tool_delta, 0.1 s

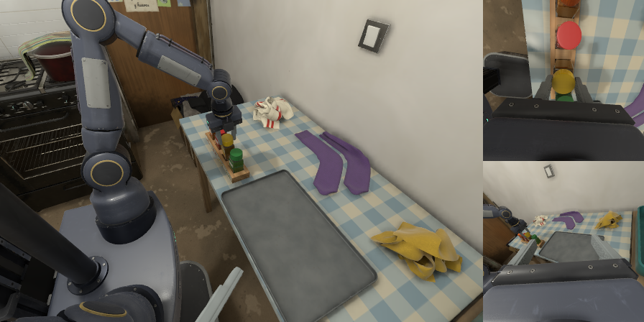R 41 287 51, 47 28 84, 81 24 -53, 110. L -49 504 631, 5 99 15, 91 -11 40, 43. Base. Camera 1453, 1 70 71, 100 -1 0

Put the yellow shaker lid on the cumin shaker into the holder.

R500500500 L499498501500500500490 B500500500
